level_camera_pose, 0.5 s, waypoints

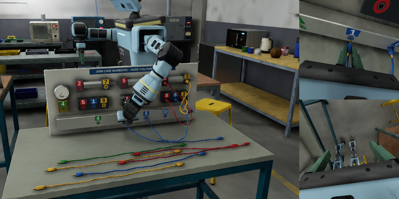R -446 345 1918, 0 100 0, -34 0 94, 110. L -126 598 1477, -23 65 73, 95 -1 31, 14. Base. Camera 671, 0 30 95, 100 -1 0
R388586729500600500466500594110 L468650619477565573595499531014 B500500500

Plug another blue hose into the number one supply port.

L467650623477564573595500531000
